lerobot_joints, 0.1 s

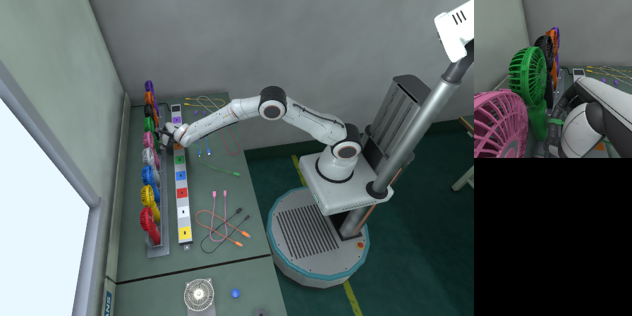R joints 20 54 71 120 -40 -21, 828 -398 61, 59 -13 -80, -21 -98 0, 0, tips 24 52 154, 26 80 157, 9 64 89, -15 61 79, -32 59 72. Torso joints 479. Base. Camera 675 661 1137, -15 -62 -77, -97 24 -1
{"j1.pos": 20.2, "j2.pos": 54.4, "j3.pos": 70.9, "j4.pos": 120.0, "j5.pos": -39.8, "j6.pos": -21.0, "grip.pos": 0, "thumb_x.pos": 23.5, "thumb_y.pos": 52.1, "thumb_z.pos": 153.8, "index_x.pos": 25.7, "index_y.pos": 80.4, "index_z.pos": 157.1, "middle_x.pos": 9.1, "middle_y.pos": 63.9, "middle_z.pos": 88.8, "ring_x.pos": -14.6, "ring_y.pos": 61.2, "ring_z.pos": 78.8, "little_x.pos": -31.6, "little_y.pos": 59.3, "little_z.pos": 71.8, "t1.pos": 479.4, "forward.pos": 0.0, "left.pos": 0.0, "turn_left.pos": 0.0}

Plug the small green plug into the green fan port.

{"j1.pos": 20.1, "j2.pos": 54.7, "j3.pos": 70.7, "j4.pos": 120.1, "j5.pos": -39.9, "j6.pos": -20.9, "grip.pos": 0, "thumb_x.pos": 25.1, "thumb_y.pos": 58.3, "thumb_z.pos": 151.6, "index_x.pos": 26.7, "index_y.pos": 73.3, "index_z.pos": 153.0, "middle_x.pos": 9.1, "middle_y.pos": 64.0, "middle_z.pos": 88.3, "ring_x.pos": -14.3, "ring_y.pos": 60.9, "ring_z.pos": 78.6, "little_x.pos": -30.3, "little_y.pos": 59.3, "little_z.pos": 72.8, "t1.pos": 479.5, "forward.pos": -0.1, "left.pos": -0.1, "turn_left.pos": 0.0}
